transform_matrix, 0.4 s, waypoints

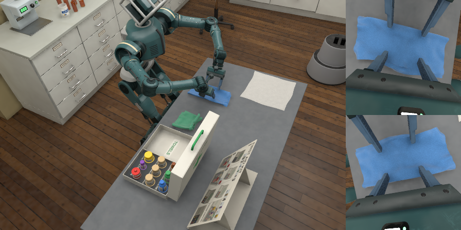R 503 -70 40, 1 49 -87, 100 -2 -1, 79. L 500 15 38, 0 -53 -85, -100 1 0, 79. Base. Camera 1055 -1300 1343, -38 56 -74, 87 49 -8
right matrix: 0.024 1.000 0.007 0.503 0.873 -0.025 0.486 -0.070 0.486 -0.006 -0.874 0.040; gripper: 0.079
left matrix: -0.008 -1.000 -0.004 0.500 -0.849 0.009 -0.528 0.015 0.528 0.000 -0.849 0.038; gripper: 0.079
base: 0.000 0.000 0.000

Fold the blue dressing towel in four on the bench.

right matrix: 0.024 1.000 0.009 0.502 0.870 -0.025 0.492 -0.069 0.492 -0.005 -0.871 0.019
left matrix: -0.008 -1.000 -0.003 0.499 -0.848 0.009 -0.529 0.011 0.529 -0.001 -0.848 0.019
